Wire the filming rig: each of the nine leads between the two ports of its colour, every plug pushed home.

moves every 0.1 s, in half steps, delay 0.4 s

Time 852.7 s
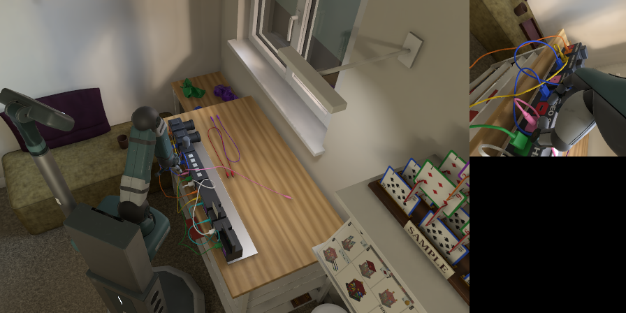C549 R446866551542591506469508595015t518526606i517568608m506544574e430731495

R629494477501532502500
R633500476502532499500
R635502475502530499500
R633500476502530499500
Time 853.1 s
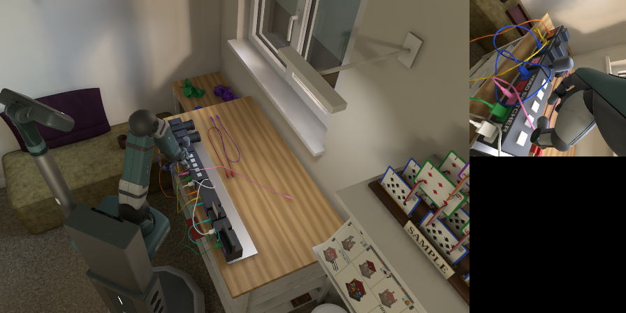C549 R461853547542591501483507598015t518526606i517568608m506544574e433723482

R635502475502528499500
R635502475502526499500
R632502474502526499500
R632500474502524499500
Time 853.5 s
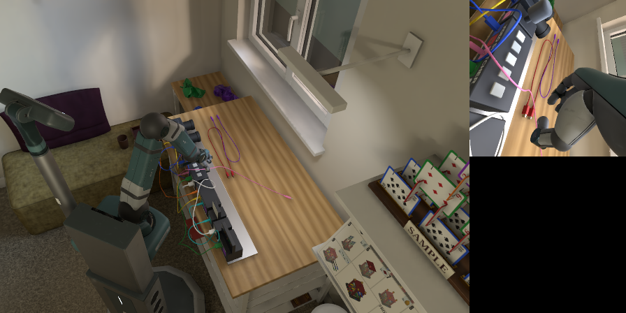C549 R484852543541591493504506600015t518526606i517568608m506544574e443725480

R634500473502522499500
R634502473503522497500
R632502474503520497500
R631502476502518499500
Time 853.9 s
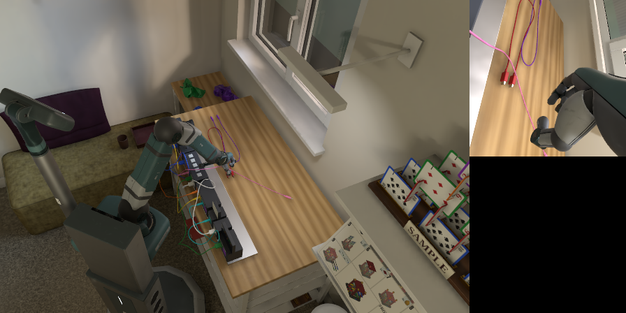C549 R515852538538591485526505596015t518526606i517568608m506544574e454730480

R631504476502516499500
R626506477503516497500
R619514478503514497500
R600534481502512499500
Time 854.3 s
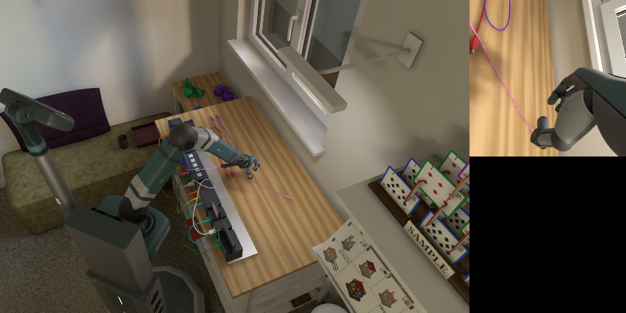C549 R543852533535591480541504591015t518526606i517568608m506544574e466737479

R579556484502508499500
R559578488500506497500
R544592493500504497500
R537594494500504497500
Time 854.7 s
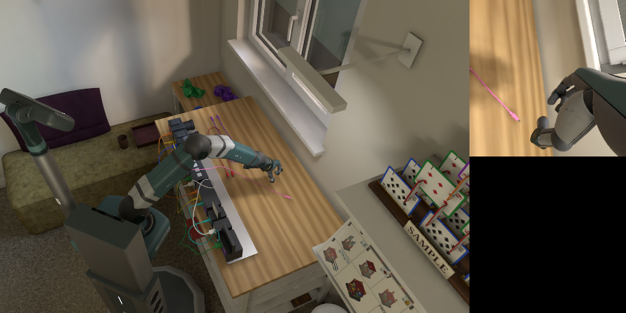C549 R569853528533592477552503585015t518526606i517568608m506544574e479749479

R534588494
R526568496502502499500
R514544498502502499500
R506520500
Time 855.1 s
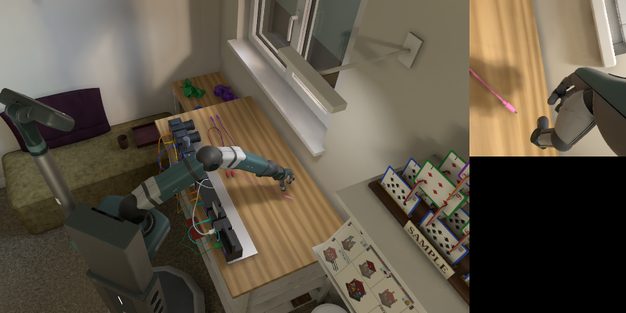C549 R582865526532592476556503583015t518526606i517568608m506544574e488766480

hold
R500500500
hold
R498502501
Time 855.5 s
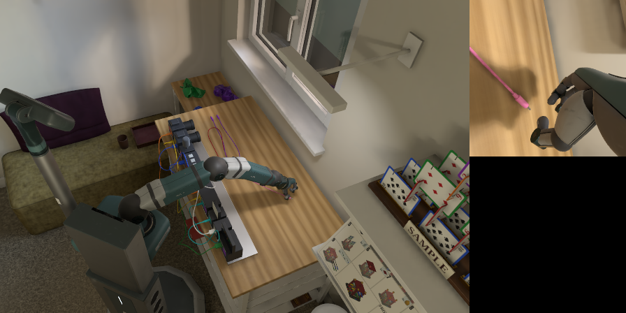C549 R588882524532592475558502581015t518526606i517568608m506544574e493780480

R497508505499498498500
R493518514499496498500
R490530519497494500500
R489538521496492498500
R492534515
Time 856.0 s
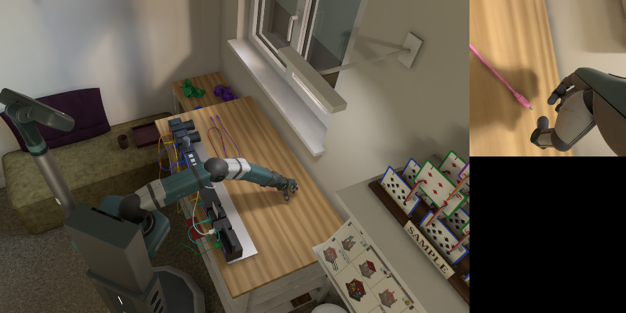C549 R588883524532591475558501581015t518526606i517568608m506544574e493781481

R495530507
R500520503500500500500
R500514500
R500506500
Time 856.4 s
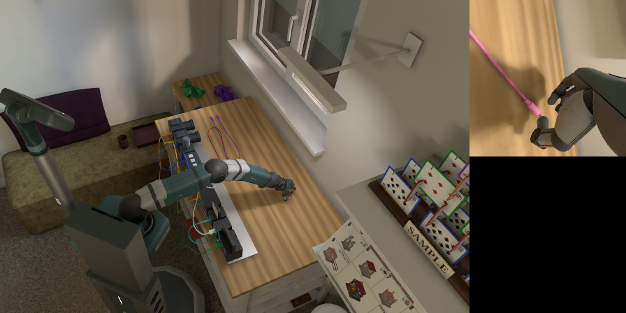C549 R587889528534591475554503584015t518526606i517568608m506544574e493786483

hold
hold
Rt500505500i501495500
hold
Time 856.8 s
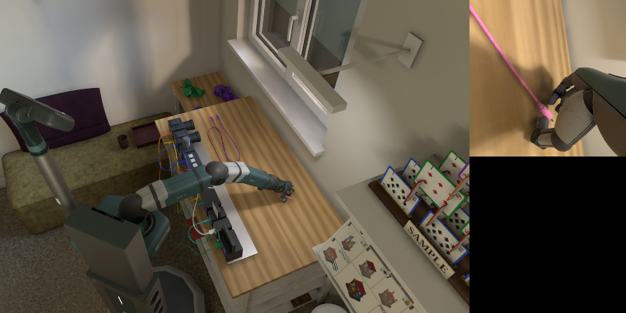C549 R586894529534591475554503584015t518526606i517568608m506544574e493790483

Ri501494500
Ri500495500
Rt500501500i500495500
Rt500502500i501495500
Rt500503500i501495500
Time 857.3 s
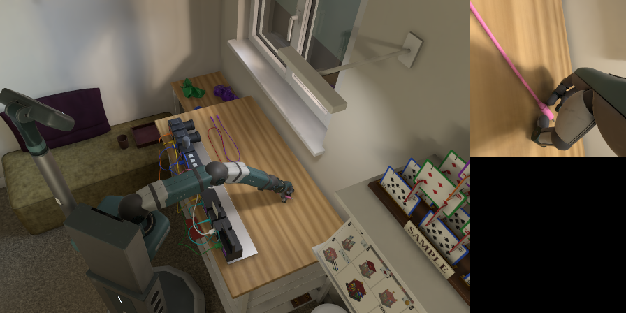C549 R586894529534591475554503584010t518529607i518564608m506544574e493790483

Rt500504500i501495500
Rt500504500i500495500
R500502500t500500499i500498499
Rt500502498i500497497m500500497
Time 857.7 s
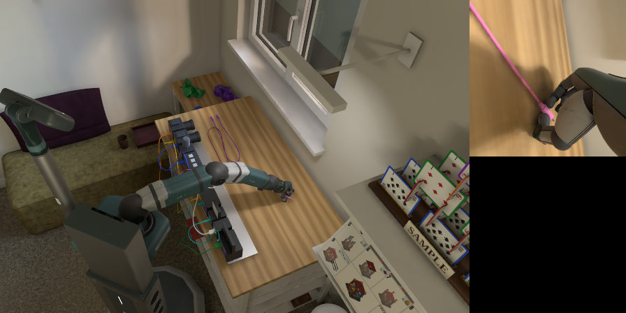C549 R586894529534591475554503584004t518532607i518559608m507544574e493790483

Rt501503497i501496496
R500502500500498497500t501504498i501495497m500500497
R499500498499494493500m500500497
R497500500497490487500i501495498m500500497
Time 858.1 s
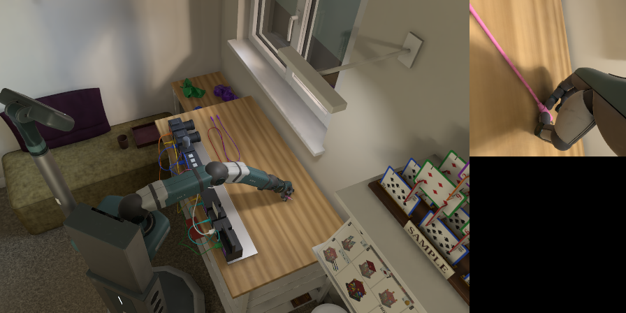C549 R586894529534591475554503584001t517534607i519555609m507544574e493790483

R498502501493486483500t500503499m500500497
R498502501493484483500i501496498m500500497
R497502500492488485500m500500497
R499502498495492491500i501495497m500500497
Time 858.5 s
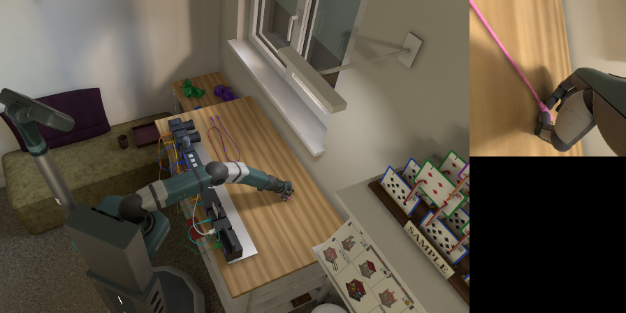C549 R586894529537590476552502585001t518534606i519556608m507544571e493790483

Rt500504498m500500497
hold
Rm500501498
R500502500
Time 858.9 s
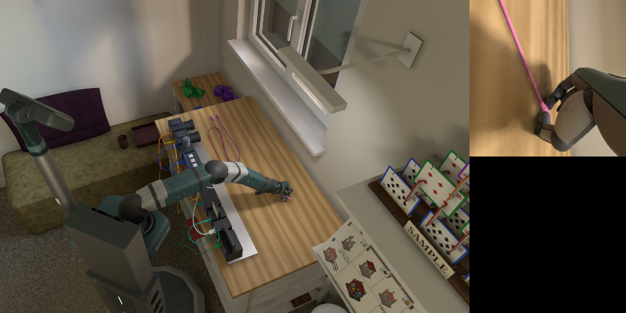C549 R587894529549584476544500590001t518534606i519556608m507544568e493788484

Rt500508496i501491495m500501500
Rt501514492i503485491m500500501
Rt502518489i504482488
Rm500500499
Rt502519489
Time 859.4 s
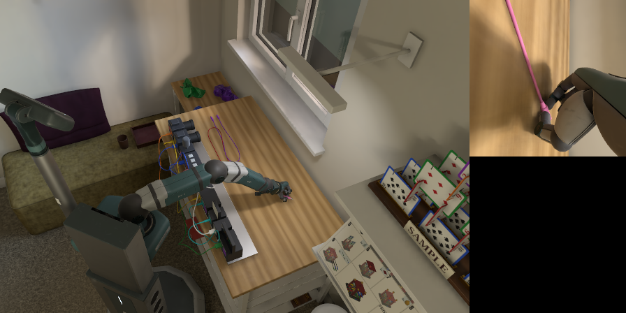C549 R587894529552582476542500591001t518534606i519556608m507545564e493788484

R500500500
R500496500i504482487
R500488500
R500480500t501515491i503485490m500500499
R500470500t500511494i502489493
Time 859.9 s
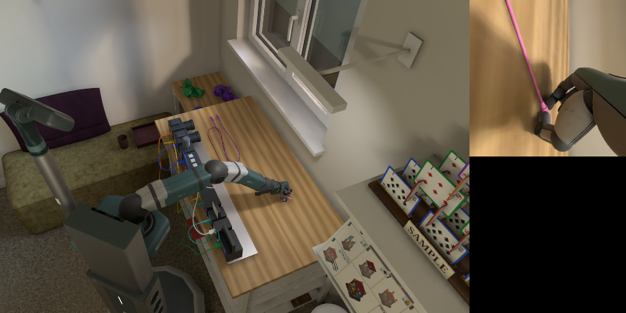C549 R587893529552582476542500591001t518534606i519555608m507545564e493788484

R500464500t500509495i502490494
R500460500
R502462499
R502472499
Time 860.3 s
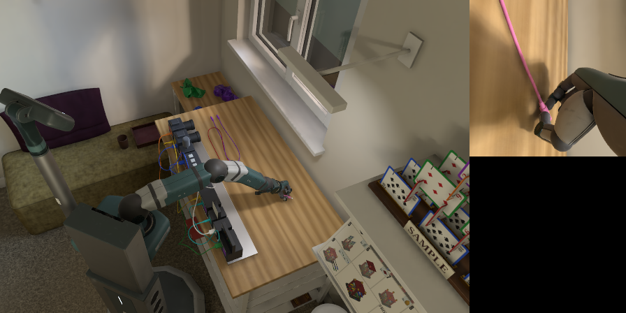C549 R586892529551582476542500591001t518534607i519555609m507545563e493786484

R500486500
R500494500
hold
hold
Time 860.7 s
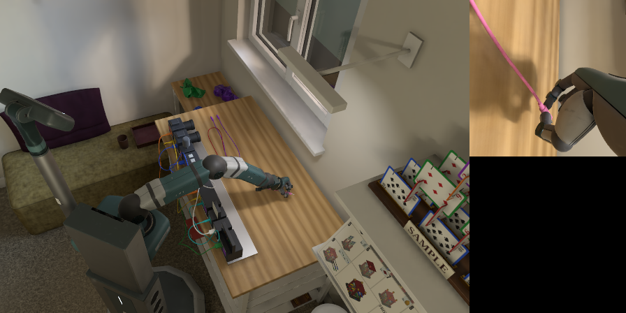C549 R586883529552582476542500591000t517534606i521555609m507545562e492780483

hold
hold
hold
R500512500498500501500
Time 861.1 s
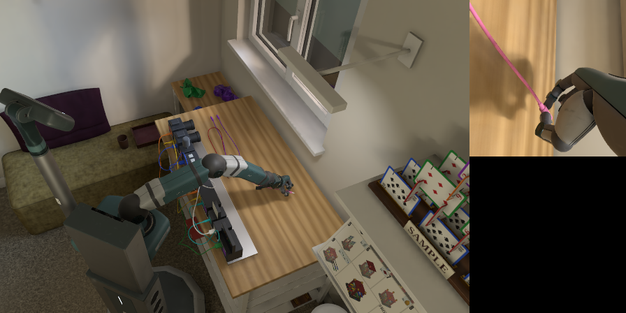C549 R587881529552582476542500591001t517534606i520555609m507545562e491778483

R500526500497500505500t502508496
R500538500495500510500
R500542500494500511500
R500538500497500508500
R500528503498500504500
R500516503
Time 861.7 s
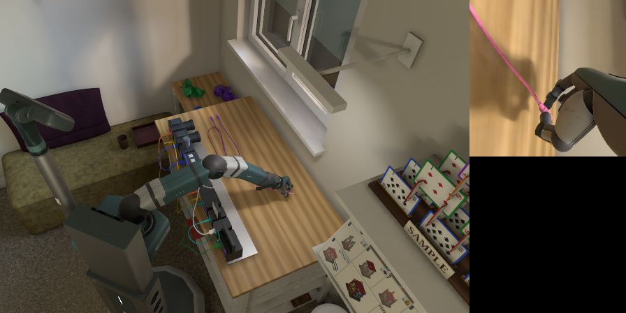C549 R586883529551583475542502591001t517534606i520555609m507545562e492780483

R500510500
hold
R500502500
hold
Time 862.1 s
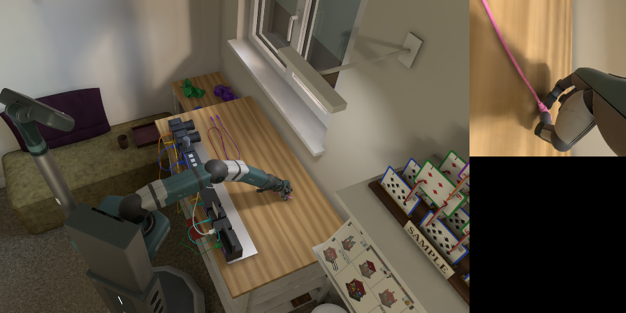C549 R586892529545585472542507591001t518534606i520555609m507545562e493788484

Rt502510495i500490493
Rt502512495i501488492
Rt503513493i502486491
Rt501510495i502491494
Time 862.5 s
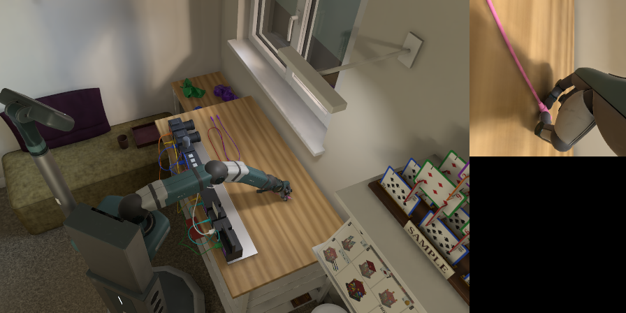C549 R586893529545585472542508591001t518534606i520555609m507545562e493789484

Rt501508496i502492495
Rt500507496i501494496
R500502500t500505497i501495497
Rt500504498m500500501
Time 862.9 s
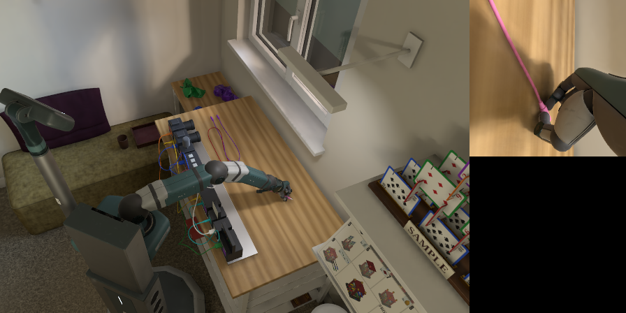C549 R586893529545585472542508591001t518534607i519555608m507545562e493789484

R500502500i501496498
R500504500t500503498m500500502
R499506498m500499503
hold
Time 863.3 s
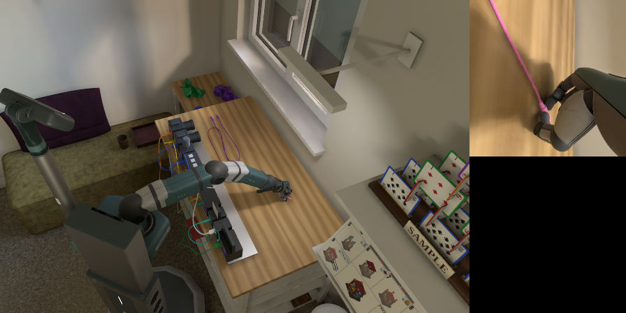C549 R586893529545585472542508591001t519534607i519555608m507545562e493790484

R500508500t500504498
hold
R499508498m500501499
Rt500505498i501495498
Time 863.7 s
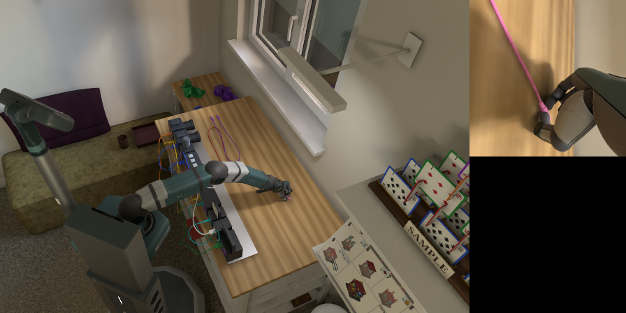C549 R586893529545585472542507591001t519533607i519555608m507545564e493790484

hold
Rm500500499
hold
hold
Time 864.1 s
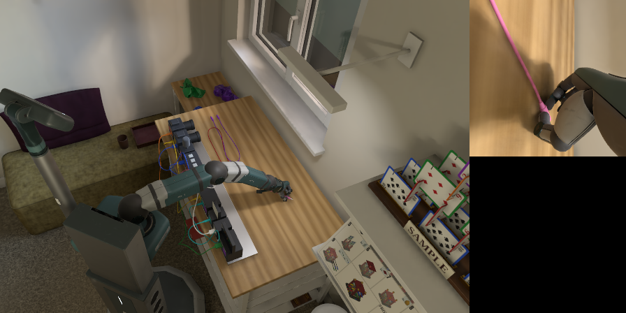C549 R586894529545585472542507591001t519533607i519555608m507544565e493790484

R499508498502502499500
R499508498506504495500
R499508498510506494500
R500508497510506494500
R500508497510506494500
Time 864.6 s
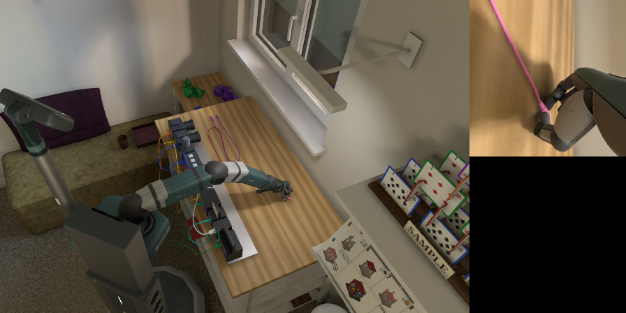C549 R587893529545585473542507590001t519533607i519555608m507545564e493790484

R500508497508504493500
R500508497505502496500
hold
hold
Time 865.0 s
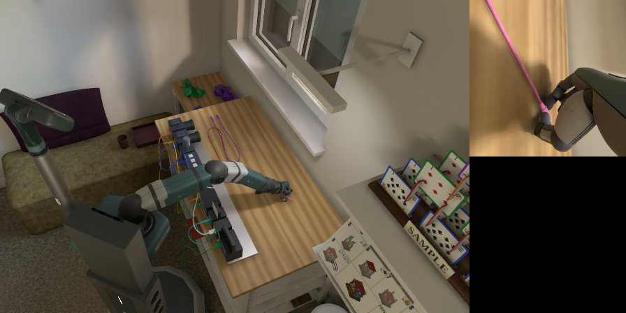C549 R586894529548584477546498589001t518534607i519555608m507545564e493789484

Rt501506497i500494496m500500501
Rt502512494i502489493m500500502
Rt503518490i503484489m500500501
Rt503519489i504482488m500500499
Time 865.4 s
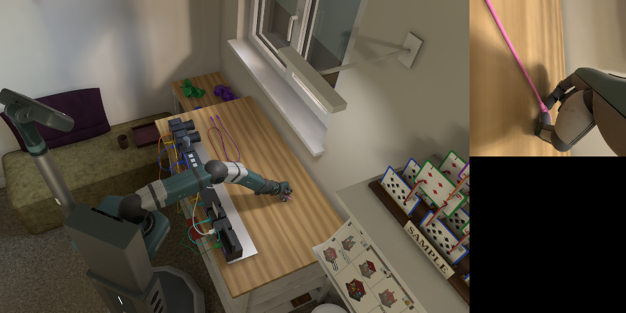C549 R586894529550584479547494588001t517534607i519555608m507545564e493788484

hold
Ri504482487m500500498
hold
hold
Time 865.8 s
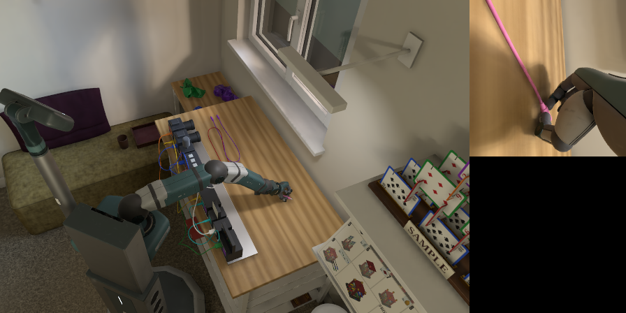C549 R586894529550584479547494588001t517534607i519555608m507545565e493788484

R500504497
R502502499
R502496499
R500486497
R502474499t503518490i504484489
R500464500t503514493i503487492m500501499
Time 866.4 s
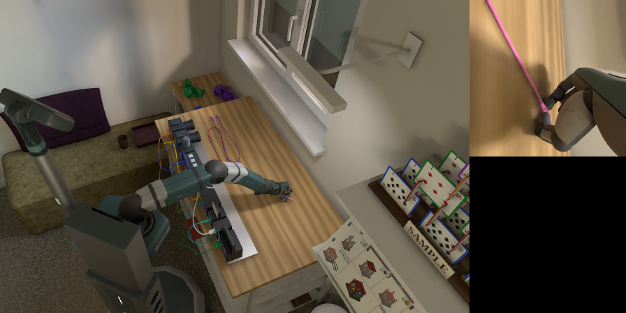C549 R586894529550584479547494588001t517534607i519555608m507545563e493788484

R500454500t502510495i502491494
R500450500
R500458500
R500472500
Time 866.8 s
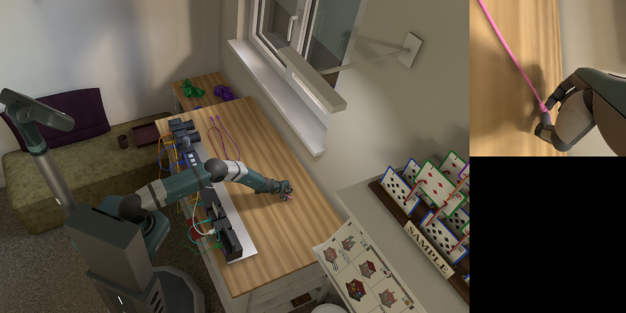C549 R587890529550584479547494588001t518534607i519555609m507545563e493786483

R500486500
hold
hold
hold
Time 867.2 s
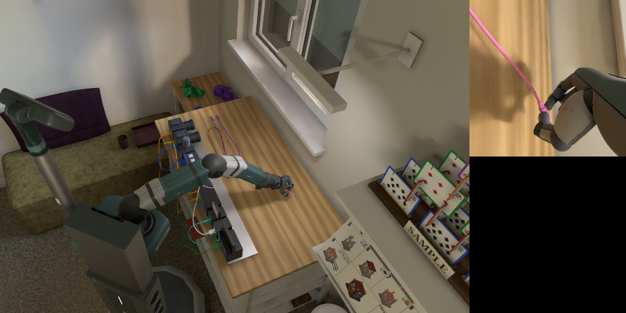C549 R586880529550584479547494588002t519534607i519555608m507546562e491778483

R489486502
R474466507500498500500
R454438511498496501500
R435420514498494504500
R422408518498492504500t500511494i502490494
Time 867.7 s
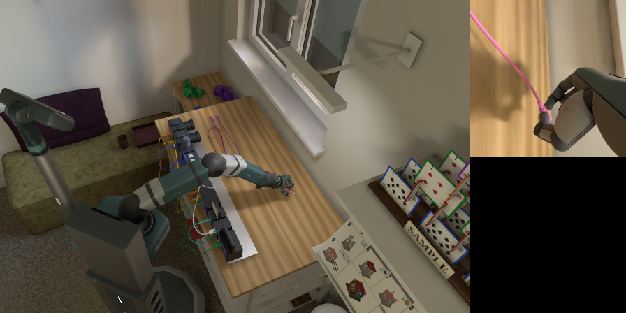C549 R586879529550584479547494588002t519534607i519555608m507546562e491776482

R415408519498490504500t500513493i502489493m500500501
R405418519498490504500t501515492i502487492
R397432519500488503500t502516491i501485490
R387446517498486501500t503518489i503483488
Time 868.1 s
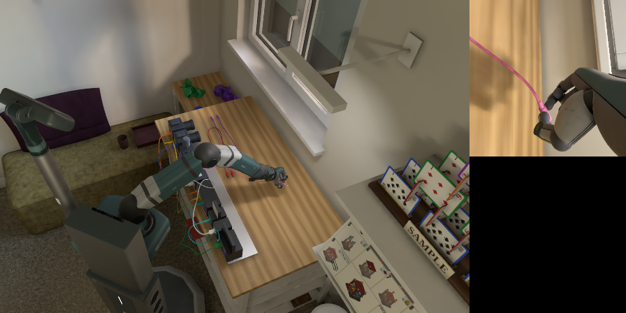C549 R575865532550584480544495590002t519534607i519555608m507546562e485762482

R380454518498486501500t503519488i504482487
R377458518498484504500
R374460517498484504500
R374462517500482503500
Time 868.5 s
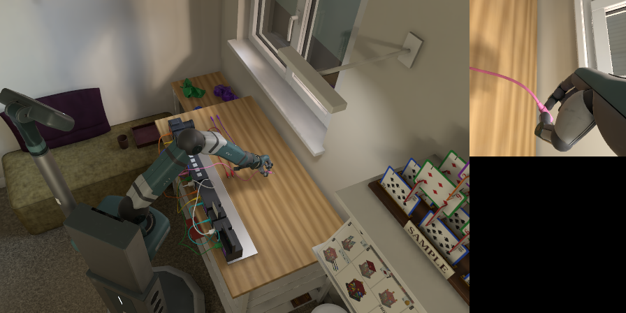C549 R557850535550585484537496593001t517534607i518555609m507546563e471743481

R374464517498480501500
R374472517497478503500
R371480517497478503500
R369486517498476504500
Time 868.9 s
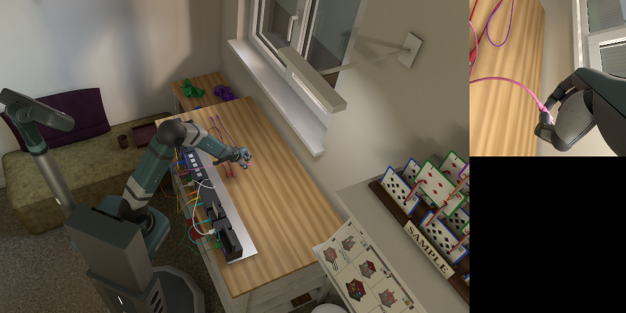C549 R528840539551585490524497597001t518534607i519555609m507546563e456729477

R367492516498474504500
R366494514497472503500
R364494515497472503500
R366498520498470504500
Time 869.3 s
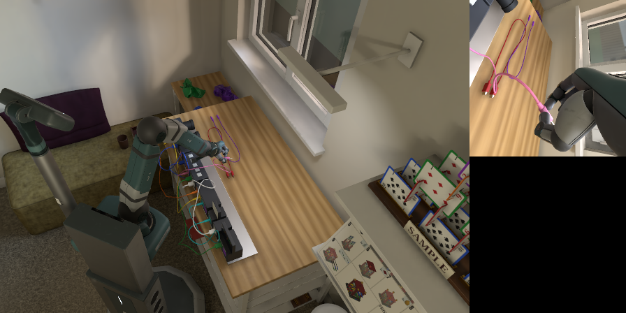C549 R501834542552586497508498600001t518534607i519555609m507546563e441721471

R368502526497468503500
R370510534497468503500
R373518543497468503500
R374524550498468501500
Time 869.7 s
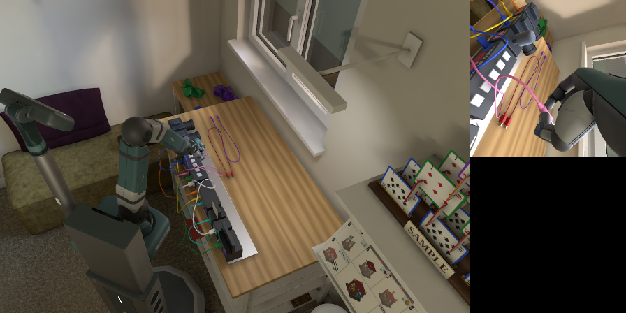C549 R477833545551586505491500600001t518534607i519555609m507546563e430717465

R373526553498468501500
R373528553497468503500
R374530557497470503500
R381532562498472501500
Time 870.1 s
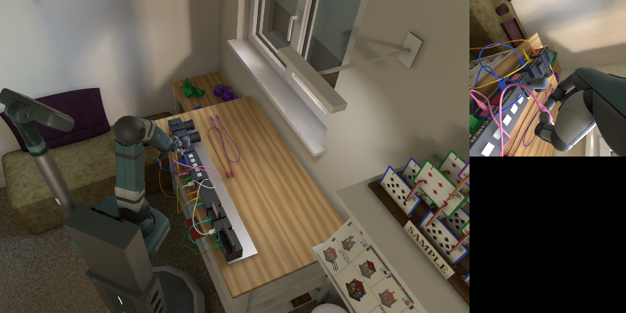C549 R451834551548587514468502595001t518534607i519555609m507546563e424716466

R388534569497474500500
R396538578497478500500
R401542584500480500500
R404544587499482498500
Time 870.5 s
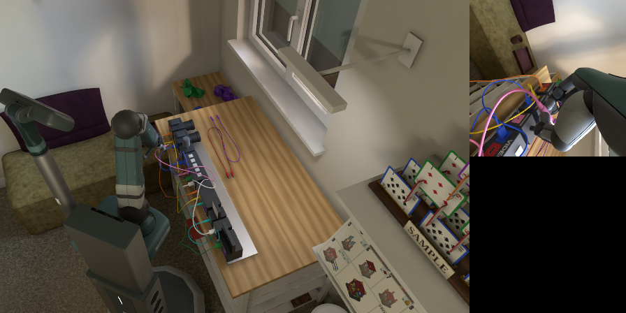C549 R423841565542587524445504584001t518534607i519555609m507546563e419720477

R405544589499482498500
R410542585499484498500
R417538578500486500500
R435530560500490500500
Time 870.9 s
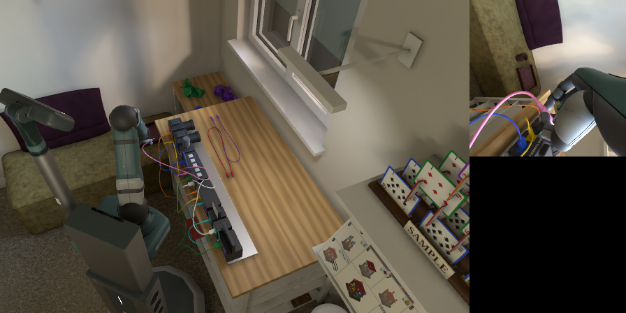C549 R403849582539587529433506574001t518534607i519555609m507546563e412728492

R455520540
R476508518
R490502506503498500500
Rt503517490i504483487m500500499
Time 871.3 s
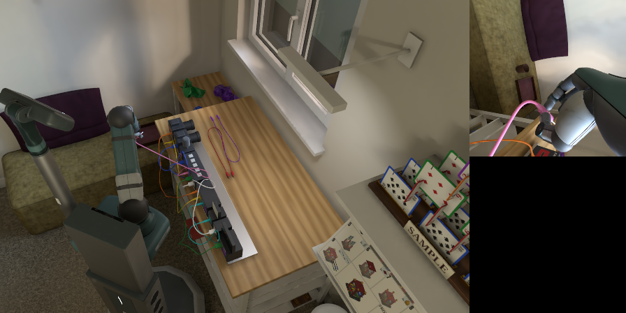C549 R385858599537587531426508566001t517534607i519555609m507546563e404742506

Rt503513493i503486490
Rt502509495i502490493
hold
hold
